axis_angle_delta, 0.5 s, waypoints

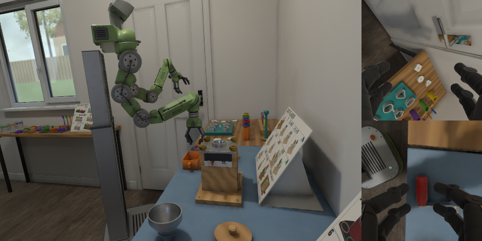R 407 -190 50, 0 0 -100, 92 -39 0, 36, tips 18 -26 147, 18 26 146, -18 26 147, -18 -26 147. L 512 431 328, 52 27 -81, 72 38 59, 98, tips 19 57 147, 18 -57 147, -18 -57 147, -18 57 147. Base. Camera 49 -1425 466, 21 95 -21, 97 -24 -8

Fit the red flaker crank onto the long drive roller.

right position: 0.0 -0.1 -3.4; rotation: -0.10 0.99 0.12 0.2; gripper: 0.3; thumb: 0.0 1.5 0.0; index: 0.0 -1.4 0.0; middle: 0.0 -1.5 0.0; ring: 0.0 1.5 0.0
left position: 0.0 0.0 0.0; rotation: 0.91 0.41 0.04 0.1; gripper: 9.8; thumb: 0.0 0.0 0.0; index: 0.0 0.0 0.0; middle: 0.0 0.0 0.0; ring: 0.0 0.0 0.0
base: 0.0 0.0 0.0
